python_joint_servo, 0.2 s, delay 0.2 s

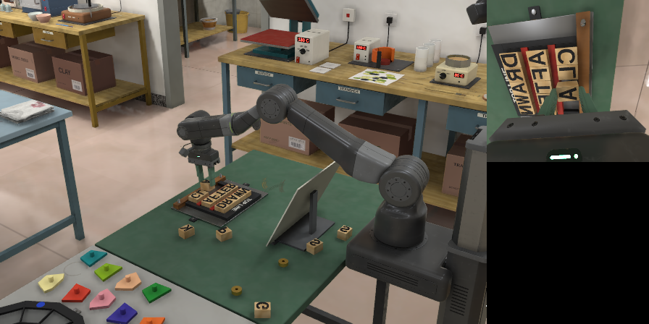R joints -7 74 32 1 81 -83, 774 27 66, -10 0 -99, 99 0 -10, 41. Torso joints 533. Base. Camera -433 1418 1024, 54 -72 -43, -81 -59 -2
arm.servo_j([-0.125, 1.284, 0.552, 0.012, 1.408, -1.453])
arm.gripper.move(0.041)
torso.move(0.533)
base.move(0.000, 0.000, 0.000)

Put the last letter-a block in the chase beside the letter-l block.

arm.servo_j([-0.127, 1.304, 0.543, 0.012, 1.396, -1.450])
arm.gripper.move(0.030)
